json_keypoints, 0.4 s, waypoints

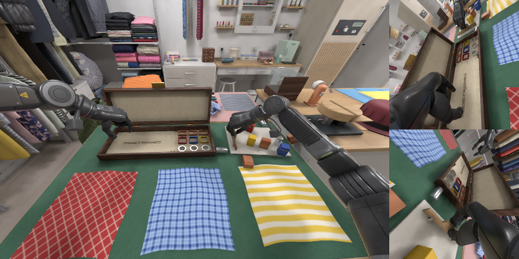R 637 -224 852, 37 -4 -93, 10 100 0, 1, tips 15 37 124, 24 52 126, 7 52 125, -10 40 61, -21 40 55. L 569 259 927, 15 10 -98, -57 82 -1, 26, tips 15 -19 124, 15 -75 125, 6 -43 74, -10 -40 66, -21 -39 59. Base. Head -3 30. Camera 171 -4 1269, 77 -4 -64, -5 -100 1
{"right": {"points": [592.9, -219.7, 963.2, 636.4, -234.6, 851.8, 638.4, -214.0, 851.8], "thumb": [15.4, 36.6, 124.1], "index": [24.1, 52.3, 125.7], "middle": [6.7, 52.3, 125.2], "ring": [-9.8, 39.9, 61.2], "little": [-20.7, 39.8, 54.9]}, "left": {"points": [551.5, 247.2, 1045.3, 556.0, 277.4, 927.1, 582.3, 240.0, 927.3], "thumb": [14.6, -18.6, 124.3], "index": [15.1, -75.0, 125.4], "middle": [6.2, -43.5, 74.4], "ring": [-10.2, -40.1, 66.3], "little": [-21.4, -39.2, 59.5]}, "base": [0.0, 0.0, 0.000], "head": [-0.051, 0.524]}

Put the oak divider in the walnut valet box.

{"right": {"points": [593.0, -219.9, 978.8, 636.5, -234.5, 867.4, 638.4, -214.6, 867.4], "thumb": [17.4, 57.3, 116.4], "index": [20.9, 40.4, 120.9], "middle": [5.4, 42.4, 120.2], "ring": [-9.8, 40.9, 58.2], "little": [-20.7, 39.8, 52.9]}, "left": {"points": [551.6, 247.1, 1045.3, 556.1, 277.3, 927.1, 582.3, 240.0, 927.3], "thumb": [14.8, -18.9, 124.3], "index": [15.1, -74.6, 125.4], "middle": [6.1, -43.4, 74.4], "ring": [-10.4, -40.7, 66.4], "little": [-21.1, -39.2, 59.5]}, "base": [-0.1, -0.2, 0.000]}
